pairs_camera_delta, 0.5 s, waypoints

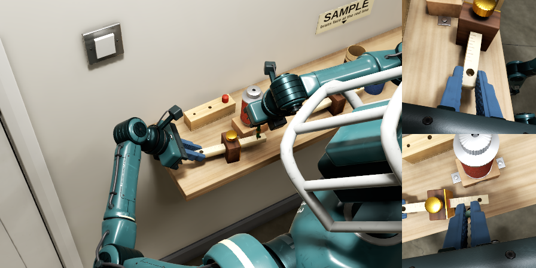R 141 -32 1277, -17 26 95, 92 -31 25, 6. L -8 47 1323, 71 23 66, 31 74 -60, 17. Base. Camera 1084, 1 -64 -76

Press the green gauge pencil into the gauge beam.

R: position x=+8 y=-4 z=+26 rotation rx=+0.0 ry=+0.0 rz=+0.1 grip=-6 | L: position x=+0 y=+0 z=+0 rotation rx=+0.1 ry=+0.0 rz=+0.0 grip=-17 | base forward=+0 left=+0 turn_left=+0.0
